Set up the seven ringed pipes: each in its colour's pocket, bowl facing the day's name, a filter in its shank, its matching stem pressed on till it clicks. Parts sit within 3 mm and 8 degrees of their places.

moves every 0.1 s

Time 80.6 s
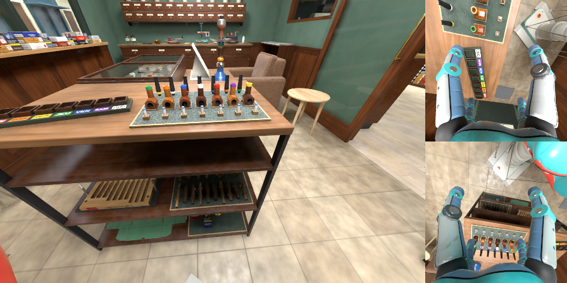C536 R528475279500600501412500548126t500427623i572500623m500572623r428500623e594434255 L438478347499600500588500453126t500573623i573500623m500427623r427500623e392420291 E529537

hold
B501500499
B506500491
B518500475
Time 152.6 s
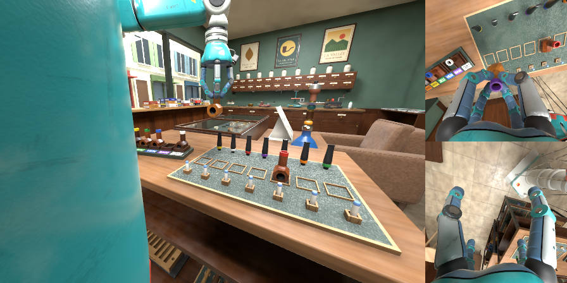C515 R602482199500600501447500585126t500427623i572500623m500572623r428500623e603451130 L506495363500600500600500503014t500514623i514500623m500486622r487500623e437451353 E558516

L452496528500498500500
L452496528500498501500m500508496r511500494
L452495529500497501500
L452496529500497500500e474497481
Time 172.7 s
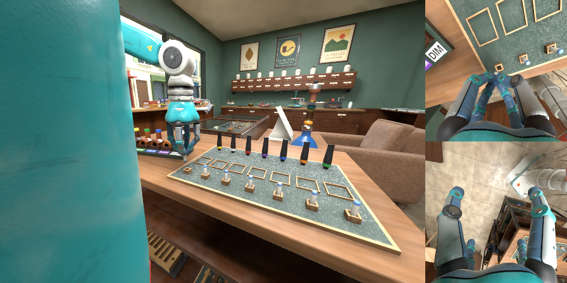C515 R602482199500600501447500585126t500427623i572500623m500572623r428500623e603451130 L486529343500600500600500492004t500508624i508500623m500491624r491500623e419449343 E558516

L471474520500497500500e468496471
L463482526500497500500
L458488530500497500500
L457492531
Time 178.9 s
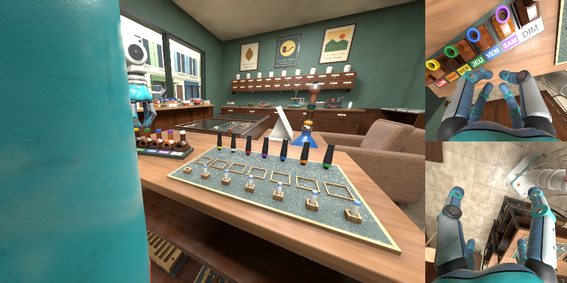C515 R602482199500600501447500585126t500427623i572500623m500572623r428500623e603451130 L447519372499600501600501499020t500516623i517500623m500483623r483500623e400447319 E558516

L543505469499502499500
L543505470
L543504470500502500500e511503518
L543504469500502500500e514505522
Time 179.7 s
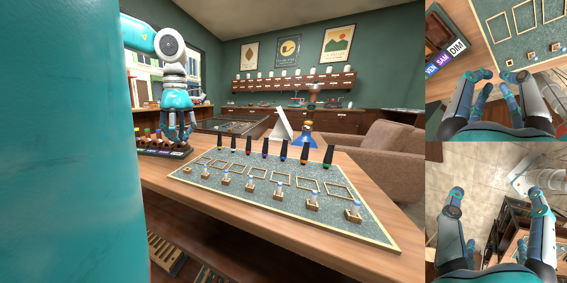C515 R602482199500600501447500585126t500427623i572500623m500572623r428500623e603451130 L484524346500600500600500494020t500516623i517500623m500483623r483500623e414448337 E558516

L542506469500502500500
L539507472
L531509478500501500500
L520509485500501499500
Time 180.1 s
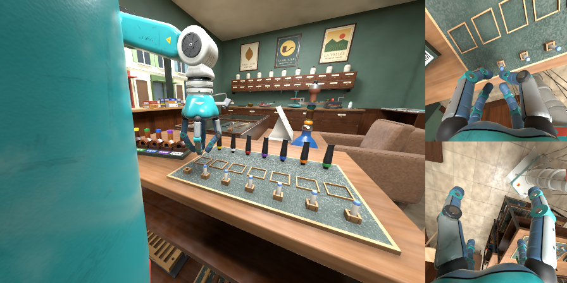C515 R602482199500600501447500585126t500427623i572500623m500572623r428500623e602451130 L499528335499600500600501491020t500516623i517500623m500483623r483500623e431452351 E558516

L509505492
hold
L500499500
hold
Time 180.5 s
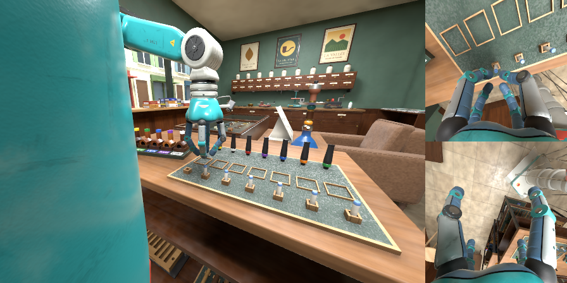C515 R602482199500600501447500585126t500427623i572500623m500572623r428500623e603451130 L501529334500600500600500491020t500516623i517500623m500483623r483500623e435453353 E558516

L499500500
L499505500
L499512500
L500517500
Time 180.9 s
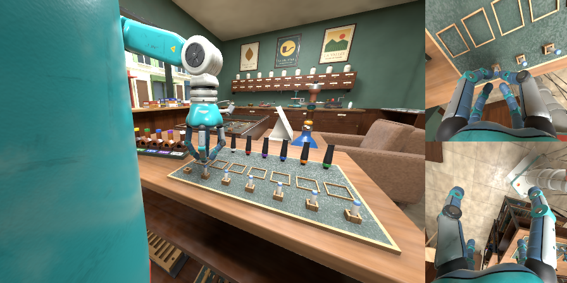C515 R602482199500600501447500585126t500427623i572500623m500572623r428500623e603451130 L501533334500600500600500491020t500516623i517500623m500483623r483500623e435454353 E558516

L500518500
L500514500
L499509500500500500500
L499504499
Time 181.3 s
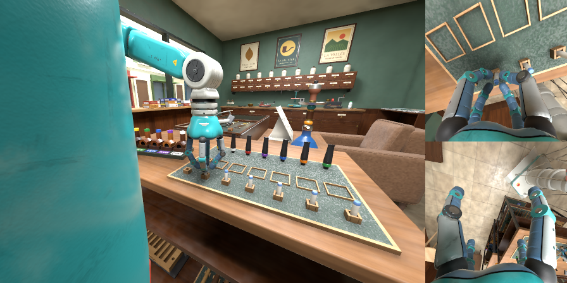C515 R602482199500600501447500585126t500427623i572500623m500572623r428500623e603451130 L501539334500600500600500491020t500516623i517500623m500483623r483500623e437457355 E558516

L500501499
hold
Lt500496500i496500500m500504500r504500500
Li495500500m500505500r505500500
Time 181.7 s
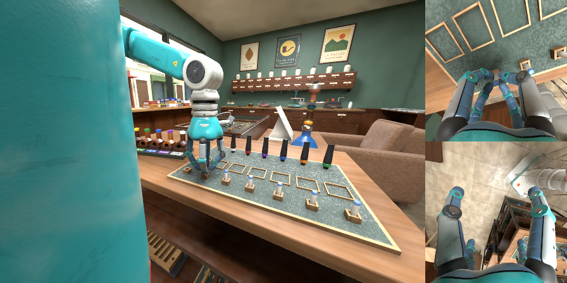C515 R602482199500600501447500585126t500427623i572500623m500572623r428500623e603451130 L501539334500600500600500491017t500515623i515500623m500484623r484500623e438457355 E558516

Lt500495500i495500500m500505500r505500500
Lt500495500i495500500m500506500r506500500
Lt500496500i495500500m500506500r506500500
Lt500495500i495500500m500506500r506500500
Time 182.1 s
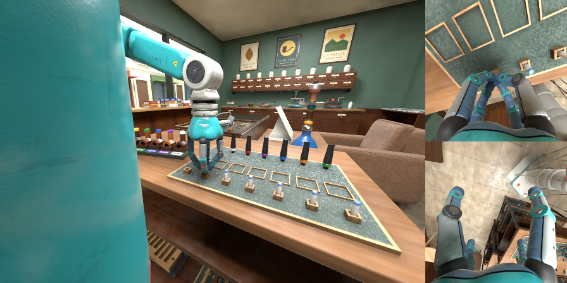C515 R602482199500600501447500585126t500427623i572500623m500572623r428500623e603451130 L501539334500600500600500491007t500510623i510500624m500490624r490500624e438457355 E558516

Lt500500501i494500500m500501499r502500499
Lt500498498i496500497m500505497r505500497
Lt500494496i491500494m500511494r510500494
Lt500494496i493500495m500509495r509500495
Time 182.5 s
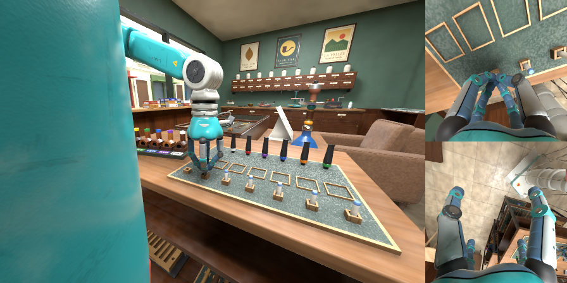C515 R602482199500600501447500585126t500427623i572500623m500572623r428500623e603451130 L501539334500600500600500491005t500509623i509500623m500491623r491500623e438457355 E558516

L499497500t500496498i494500497m500507497r507500497
L499488500i495500497
L498478501
L491470506500499500500
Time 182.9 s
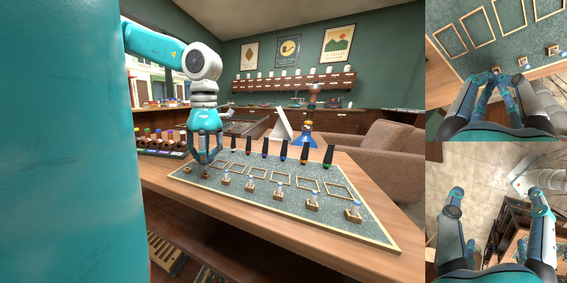C515 R602482199500600501447500585126t500427623i572500623m500572623r428500623e603451130 L501533335500600500600500491005t500509623i509500623m500491624r491500624e436455354 E558516

L482468513500498500500
L471473521500498500500
L462482527500497500500
L458488531500497500500e459493467
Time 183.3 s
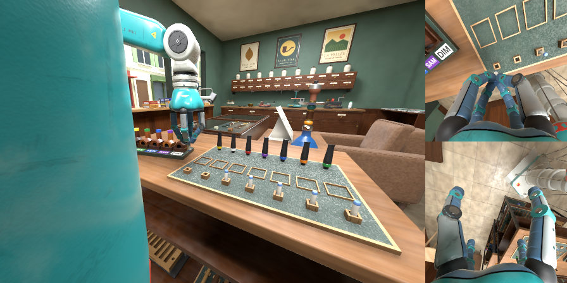C515 R602482199500600501447500585126t500427623i572500623m500572623r428500623e603451130 L487523344500600500600500495005t500509623i509500623m500491624r491500624e420449343 E558516

L457492532500497500500
L458494532500497500500i494500497m500508496r508500496
L458494532500497500500
L458494532500497500500
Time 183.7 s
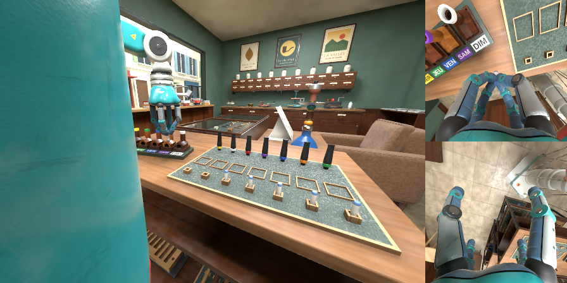C515 R602482199500600501447500585126t500427623i572500623m500572623r428500623e603451130 L469521358501600500600499500005t500509623i509500623m500491624r491500624e407447330 E558516

L457494532500497500500i493500497e485499480
L457495532500497501500t500495498e488501484
L458494532501497501500e492501488
L458494532501497500500r509500495e495500492
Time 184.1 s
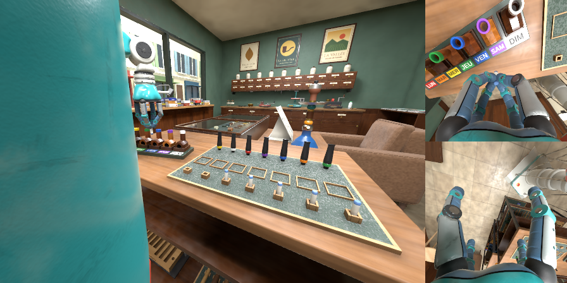C515 R602482199500600501447500585126t500427623i572500623m500572623r428500623e603451130 L450518372500600500600500505005t500509623i509500623m500491624r491500624e402447322 E558516

L457494532500497500500t500495497i493500496m500509495e496501495
L457494532500497500500
L458494532i492500496
L458495532501498501500
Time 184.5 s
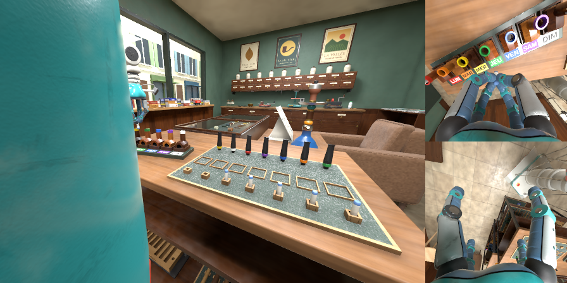C515 R602482199500600501447500585126t500427623i572500623m500572623r428500623e603451130 L432516386501600500600500508004t500509623i509500623m500491623r491500623e401447322 E558516

L457495532501497501500
L458496532500497500500e507506514
L460498531500497500500e509508517
L469502524501497500500
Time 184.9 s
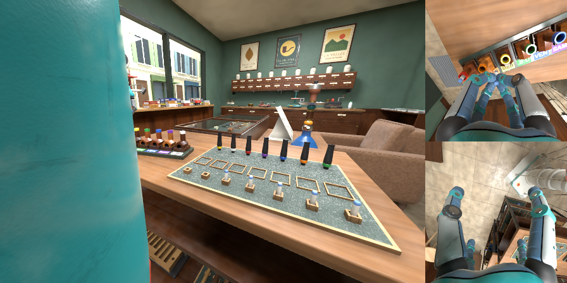C515 R602482199500600501447500585126t500427623i572500623m500572623r428500623e603451130 L415516399500600499599500513004t500509623i509500623m500491623r491500623e404449328 E558516

L478504516
L489502508
L496500503
hold
hold
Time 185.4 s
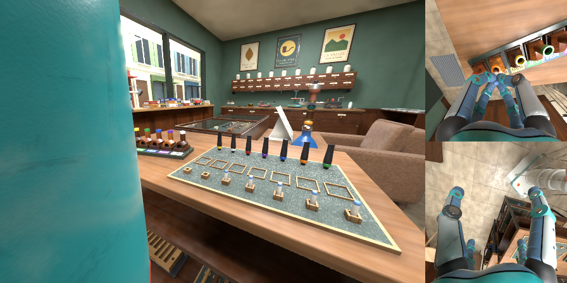C515 R602482199500600501447500585126t500427623i572500623m500572623r428500623e603451130 L410517402500600500599500514004t500509623i509500623m500491623r491500623e406450331 E558516

hold
hold
L500500499
hold
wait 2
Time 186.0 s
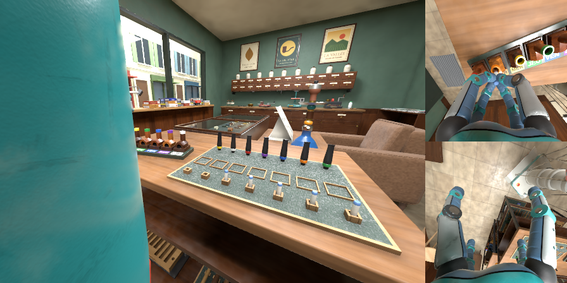C515 R602482199500600501447500585126t500427623i572500623m500572623r428500623e603451130 L411517402500600500599500514004t500509623i509500623m500491623r491500623e406450331 E558516

L500502500500504501500
L500505501500507501500
L500506501500506500500
L499506500500502500500
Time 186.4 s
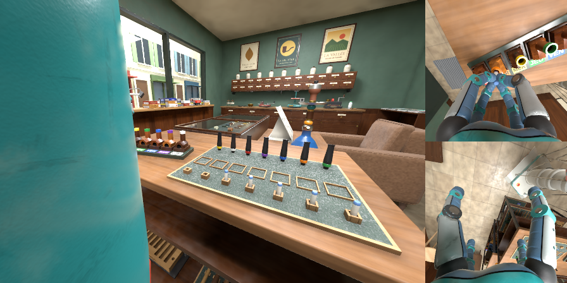C515 R602482199500600501447500585126t500427623i572500623m500572623r428500623e603451130 L411520402499600500600501506004t500509623i509500623m500491623r491500623e407450331 E558516

L499506500
L499505500
L500505500
L500504499
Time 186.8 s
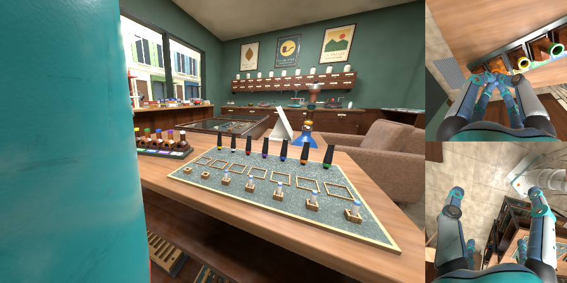C515 R602482199500600501447500585126t500427623i572500623m500572623r428500623e603451130 L410522402499600500600501507004t500509623i509500623m500491623r491500623e407451332 E558516

L500502499
hold
hold
L499502500
L499505500t500496498i494501497m500507497r507501497
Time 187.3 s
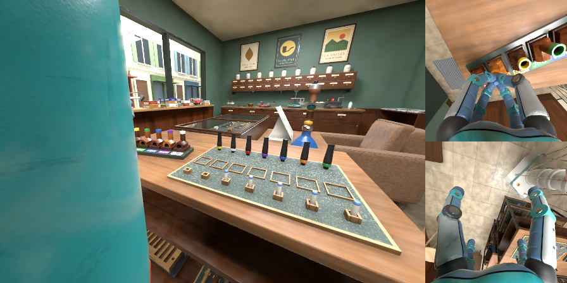C515 R602482199500600501447500585126t500427623i572500623m500572623r428500623e603451130 L410523402499600500600501507004t500509623i509500623m500491623r491500623e407451332 E558516

Lt500499499i498500499m500502499r502500499
Lt500501500i501500500m500499500r499500500
L500500500t500502500i502500500m500498500r498500500
Lt500503500i503500500m500497500r497500500
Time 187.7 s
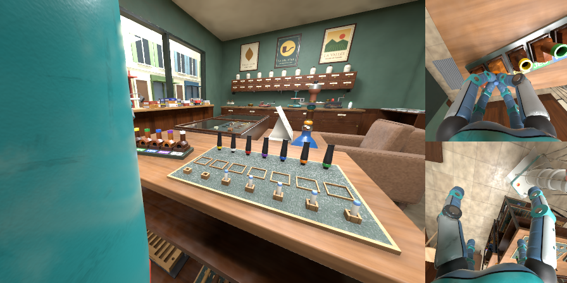C515 R602482199500600501447500585126t500427623i572500623m500572623r428500623e603451130 L410524402499600500600501507007t500510623i510500623m500490624r490500624e407451333 E558516

Lt500504500i504500500m500495500r495500500
Lt500504500i504500500m500494500r494500500
Lm500496500r494500500
Li502500500m500498500r498500500
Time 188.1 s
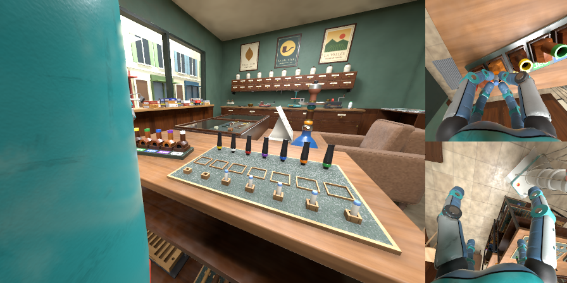C515 R602482199500600501447500585126t500427623i572500623m500572623r428500623e603451130 L410524402499600500600501507016t500515623i514500623m500485623r485500623e408451333 E558516

hold
L500498500
L499490500
L501481498t500502500i502500500m500499500r499500500
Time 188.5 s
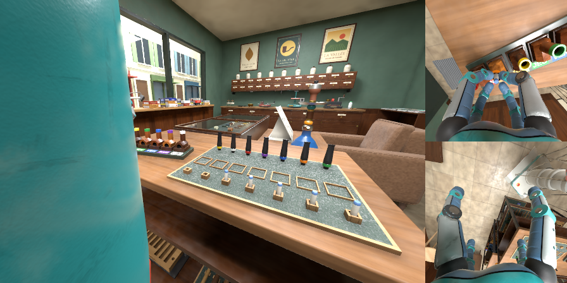C515 R602482199500600501447500585126t500427623i572500623m500572623r428500623e603451130 L410522402499600500600501507017t500515623i515500623m500484623r484500623e407451332 E558516

L512478490500501500500
L525480482e488497483
L536487475500502500500
L542495471
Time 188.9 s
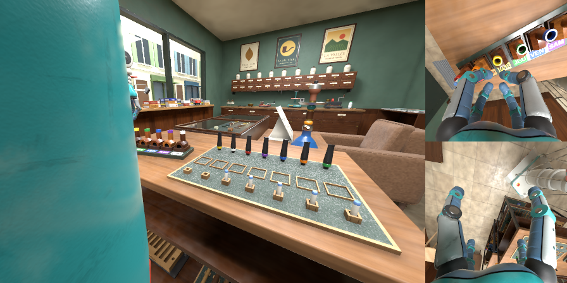C515 R602482199500600501447500585126t500427623i572500623m500572623r428500623e603451130 L422516394499600501600501504020t500517623i517500623m500483623r483500623e403449326 E558516

L544502470499502500500
L544504470
L544504470500502499500
L544504470500502499500e500501500
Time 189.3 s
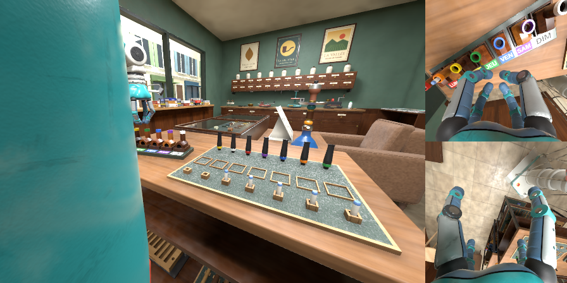C515 R602482199500600501447500585126t500427623i572500623m500572623r428500623e603451130 L442518381499600501600501502020t500517623i517500623m500483623r483500623e402446323 E558516

L544504470e502503505
L544504471499502500500
L544504470
L544504469500502500500
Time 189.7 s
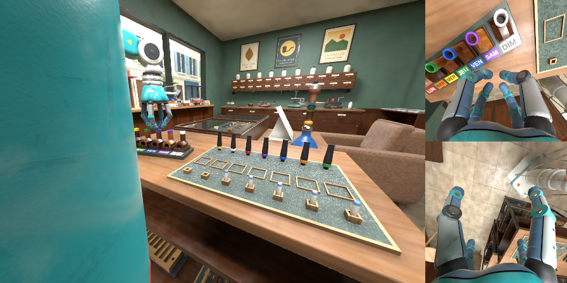C515 R602482199500600501447500585126t500427623i572500623m500572623r428500623e603451130 L461520369499600500600501499020t500517623i517500623m500483623r483500623e404447327 E558516

L543504468500502499500
L542504468499502499500
L542504468499502500500
L542504467
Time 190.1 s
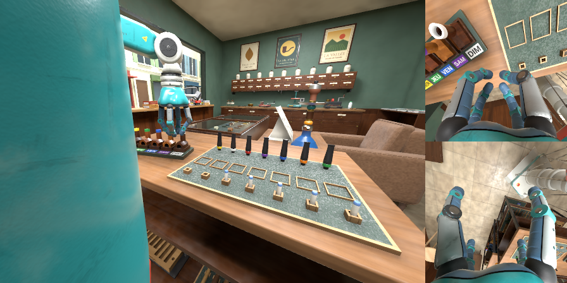C515 R602482199500600501447500585126t500427623i572500623m500572623r428500623e603451130 L480522355499600500600501496020t500517623i517500623m500483623r483500623e412447335 E558516

L542504466500502500500
L541504466
L540504466500501499500
L540504466500502499500
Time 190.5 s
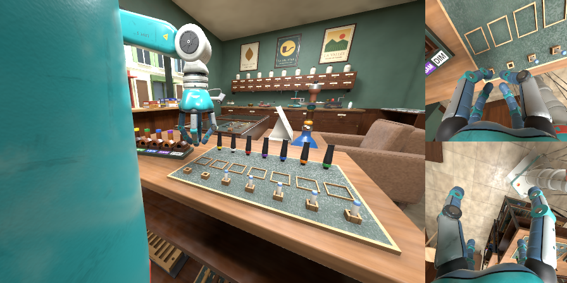C515 R602482199500600501447500585126t500427623i572500623m500572623r428500623e603451130 L498524340500600501600500494020t500517623i517500623m500483623r483500623e426451348 E558516

L540505466e550511526
L538507468499502500500e553510522
L530509475e545508515
L520509484e533507508
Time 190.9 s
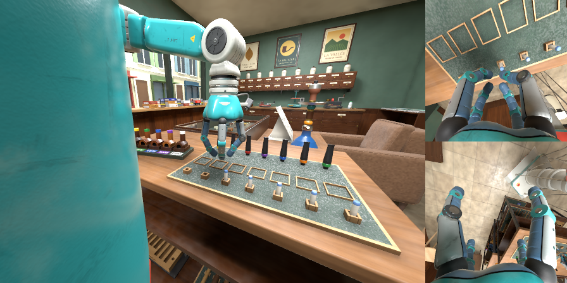C515 R602482199500600501447500585126t500427623i572500623m500572623r428500623e602451130 L512528328499600500600501491020t500517623i517500623m500483623r483500623e447455357 E558516

L509505492
hold
hold
L499499500
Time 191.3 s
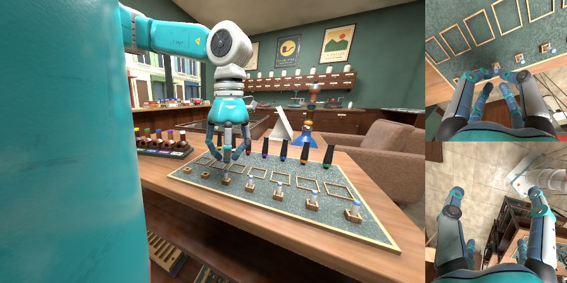C515 R602482199500600501447500585126t500427623i572500623m500572623r428500623e603451130 L514529327500600500600500491020t500517623i517500623m500483623r483500623e451456358 E558516

L500500500
L500505500
L499512500
L499517500
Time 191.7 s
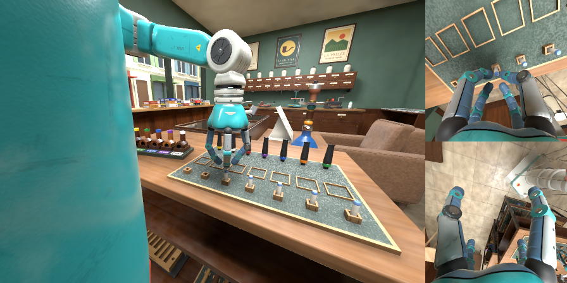C515 R602482199500600501447500585126t500427623i572500623m500572623r428500623e603451130 L514533327500600500600500491020t500517623i517500623m500483623r483500623e452457358 E558516

L500518499
L500514499
L499509500
L499504500
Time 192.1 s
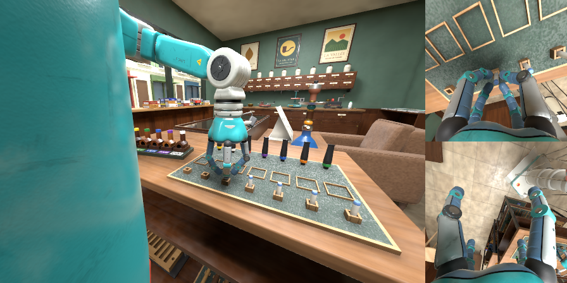C515 R602482199500600501447500585126t500427623i572500623m500572623r428500623e603451130 L514539327500600500600500491020t500517623i517500623m500483623r483500623e454460359 E558516

hold
hold
Lt500496500i496500500m500505500r505500500
Li495500500m500506500
Lt500495500i495500500r506500500
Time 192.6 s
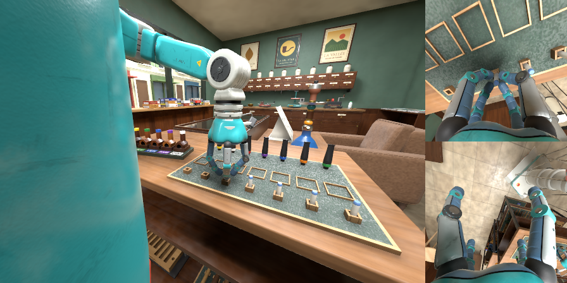C515 R602482199500600501447500585126t500427623i572500623m500572623r428500623e603451130 L514539327500600500600500491015t500514623i515500623m500486624r486500624e454461359 E558516

Lt500495500i494500499m500506499r506500499
Li494500500m500506500r506500500
Lt500495500i495500500m500506500r506500500
Lt500499500i498500499m500503499r502500499
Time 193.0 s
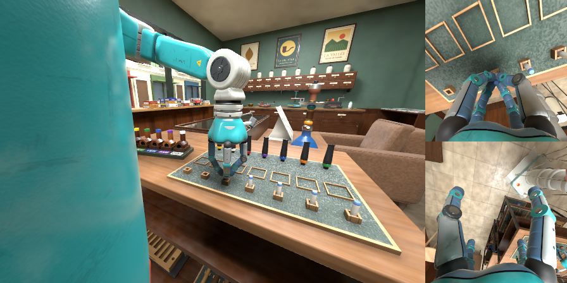C515 R602482199500600501447500585126t500427623i572500623m500572623r428500623e603451130 L514539327500600500600500491006t500510624i510500624m500491624r491500624e454460359 E558516

Lt500496497i493500495m500507495r507500495
L500498500t500495496i491500494m500509493r509500493
L500489499m500508495r508500495
L498478501i493500497
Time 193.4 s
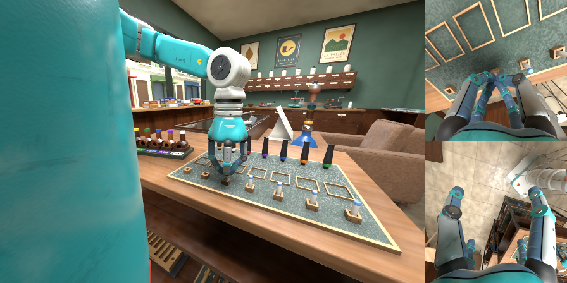C515 R602482199500600501447500585126t500427623i572500623m500572623r428500623e603451130 L514537327500600500600500491004t500510622i509500623m500492623r491500623e453460359 E558516

L491470507i493500496
L481467515501498500500
L471473523500497500500
L464482530500497500500
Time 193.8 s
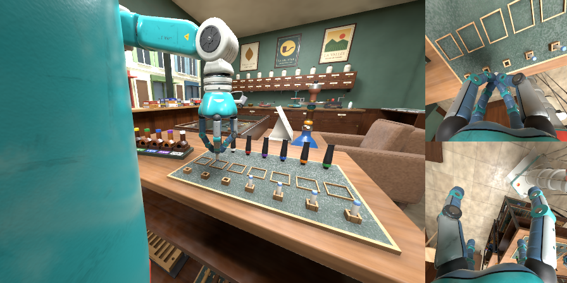C515 R602482199500600501447500585126t500427623i572500623m500572623r428500623e603451130 L507525333500600500600500494005t500510622i509500622m500492623r491500623e440453355 E558516

L460488534500497500500
L459492535500497500500
L459494535500497500500
L459494535500497500500e465495472
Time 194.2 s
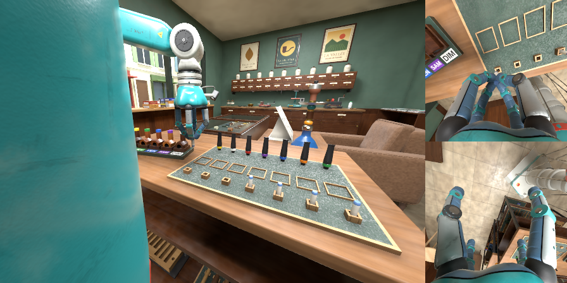C515 R602482199500600501447500585126t500427623i572500623m500572623r428500623e603451130 L490522348500600500600500498004t500510622i509500622m500492623r491500623e420449343 E558516

L458494535500497500500e471497474
L458494534500498500500e475497476
L458494533501498500500e480497478
L458494533501497500500e484499481
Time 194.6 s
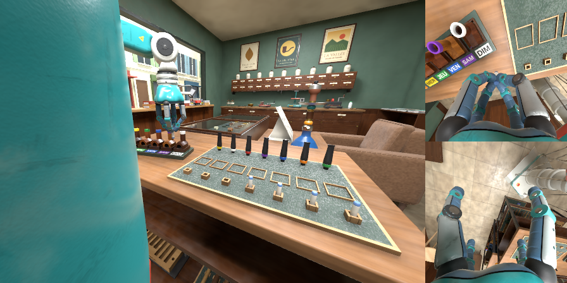C515 R602482199500600501447500585126t500427623i572500623m500572623r428500623e603451130 L471520363501600500600499502004t500509622i509500622m500492623r491500623e408448332 E558516

L457494533500497501500
L457494533500497501500
L457495532501497500500
L457494532501497500500
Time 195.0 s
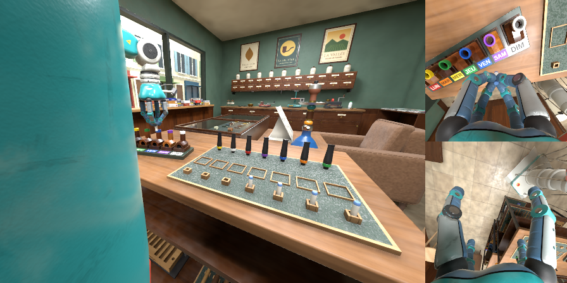C515 R602482199500600501447500585126t500427623i572500623m500572623r428500623e603451130 L453518377500600500600500507004t500509622i509500622m500492623r491500623e404447326 E558516

L456494532500497500500
L457495532500497500500e500504502
L457496532e502506506
L459497531501498500500e504505509
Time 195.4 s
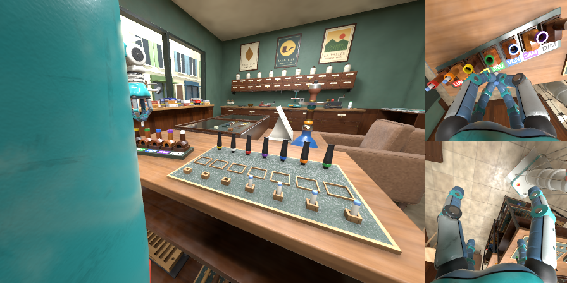C515 R602482199500600501447500585126t500427623i572500623m500572623r428500623e603451130 L434516391500600500599500511004t500509622i509500622m500492623r491500623e404448327 E558516

L468501525501498501500
L478505517500498501500
L489504508
L496500502
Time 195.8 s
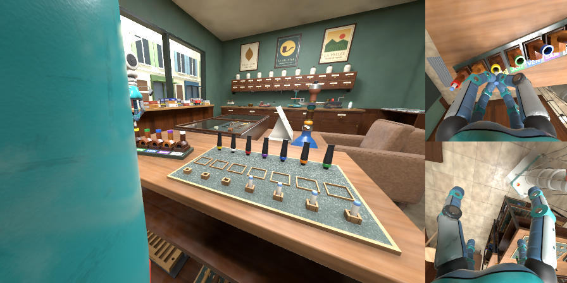C515 R602482199500600501447500585126t500427623i572500623m500572623r428500623e603451130 L424517399500600499599500513004t500509622i509500622m500492623r491500623e406449330 E558516

L499498500501500500500
hold
L500500500
L500502500501504500500
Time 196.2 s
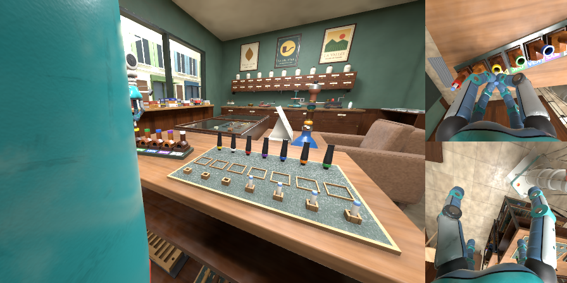C515 R602482199500600501447500585126t500427623i572500623m500572623r428500623e603451130 L423517399500600500599500513004t500509622i509500622m500492623r491500623e406449330 E558516

L501505500502507500500
L500506500501505500500
L500506500
L500506500
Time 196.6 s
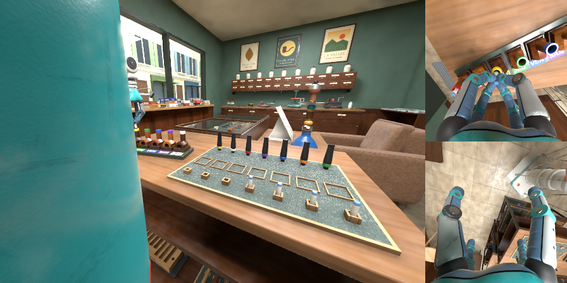C515 R602482199500600501447500585126t500427623i572500623m500572623r428500623e603451130 L424520399500600502600500507004t500509622i509500622m500492623r491500623e406449330 E558516

L500505500
L499505500
L499504499
L500502499
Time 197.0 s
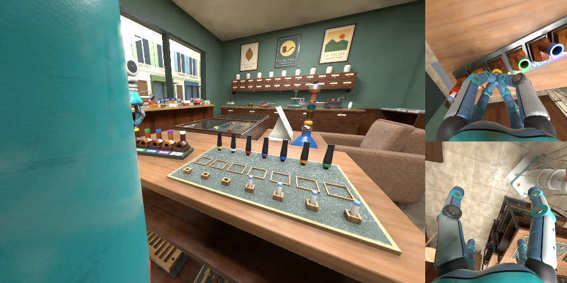C515 R602482199500600501447500585126t500427623i572500623m500572623r428500623e603451130 L424523399500600501600500507004t500509622i509500622m500492623r491500623e406450331 E558516

L500500500
hold
hold
L500502500
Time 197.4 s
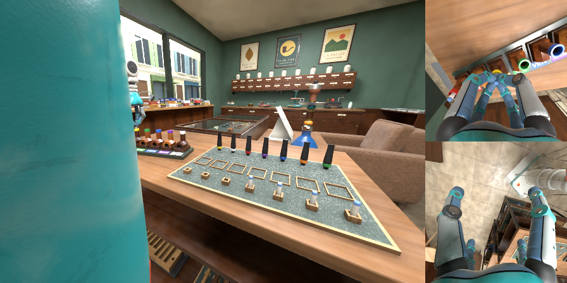C515 R602482199500600501447500585126t500427623i572500623m500572623r428500623e603451130 L424523399500600502600500507004t500509622i509500622m500492623r491500623e406450331 E558516

L500505500t500497499i495501498m500506497r506501498
Lt500499499i498500499m500502499r502500499
Lt500501500i501500500m500499500r499500500
L499499499t500502500i502500500m500498500r498500500
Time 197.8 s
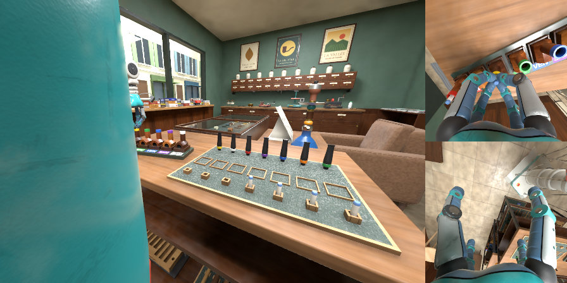C515 R602482199500600501447500585126t500427623i572500623m500572623r428500623e603451130 L424524399500600502600500507007t500511623i510500623m500490623r490500623e407450331 E558516

Lt500503500i503500500m500497500r497500500
Lt500503500i503500500m500497500r497500500
L500499500t500502500
Lr498500500
L500497500t500501500i501500500m500497500r498500500
